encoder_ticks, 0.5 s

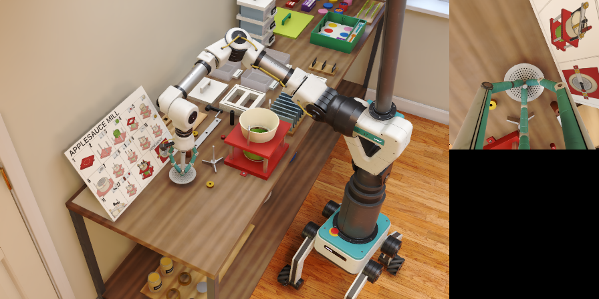R joints -5 116 9 92 -71 76 -38, 547 -505 820, 3 -8 -100, -70 -71 4, 8, tips 0 -8 199, 9 6 199, -10 6 199. Torso joints 155. Base. Camera 1379 442 2119, -54 -48 -69, -67 75 0
1994,3364,2154,3092,1237,2909,1611,8,0,-8,199,9,6,199,-10,6,199,155,0,0,2048

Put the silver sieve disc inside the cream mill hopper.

2283,3346,2077,3157,1243,3107,1615,0,0,-3,198,2,1,196,-2,1,196,155,0,0,2048
